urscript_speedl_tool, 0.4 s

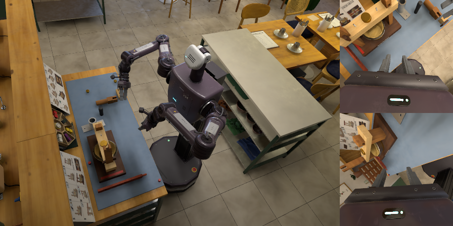R -152 1280 1076, 4 70 -72, 28 68 68, 56. L -10 1207 812, -45 87 18, 35 -1 94, 32. Base. Camera 1490, 11 79 61, 99 -13 0

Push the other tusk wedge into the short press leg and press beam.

speedl(in_tool([0.000, 0.000, 0.000, 0.00, 0.00, 0.00]), a=5) # right
rq_move(126) # right
speedl(in_tool([-0.012, 0.152, 0.237, -0.63, 0.13, 0.76]), a=5) # left
rq_move(182) # left
set_base([0.000, 0.000, 0.000])
